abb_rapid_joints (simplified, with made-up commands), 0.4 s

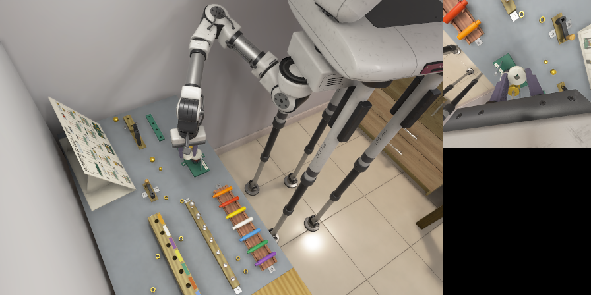R joints 60 109 -93 130 -77 75 -19, 609 37 141, 1 0 -100, 100 -6 1, 36. Torso joints 579. Base. Camera 761 652 1056, -25 -54 -81, -95 29 10
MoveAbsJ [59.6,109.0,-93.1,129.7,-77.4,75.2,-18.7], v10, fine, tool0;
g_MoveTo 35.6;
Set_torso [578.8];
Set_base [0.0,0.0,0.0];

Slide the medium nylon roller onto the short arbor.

MoveAbsJ [68.9,105.2,-91.3,137.0,-80.3,78.0,-16.9], v150, fine, tool0;
g_MoveTo 0.3;
